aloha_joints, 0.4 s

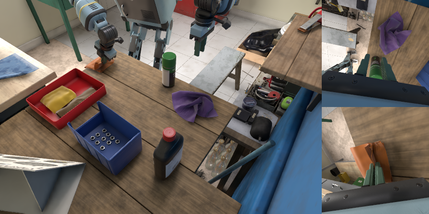R joints 125 -8 -124 70 -70 84 86, 490 -17 32, -10 -39 -92, 25 88 -40, 3. L joints 127 68 -85 83 92 -104 90, 509 500 234, 1 0 -100, 97 -26 1, 31. Torso joints 402. Base. Camera 1273 636 750, -61 -25 -75, -37 93 -1
[2.216, 1.188, -1.479, 1.448, 1.605, -1.824, 1.574, 0.28, 2.187, -0.135, -2.171, 1.225, -1.223, 1.467, 1.496, 0.02, 0.402, 0.000, 0.000, 0.000]

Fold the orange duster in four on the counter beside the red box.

[2.215, 1.188, -1.479, 1.448, 1.605, -1.823, 1.574, 0.28, 2.173, -0.144, -2.176, 1.208, -1.229, 1.470, 1.493, 0.00, 0.403, 0.000, 0.000, 0.000]
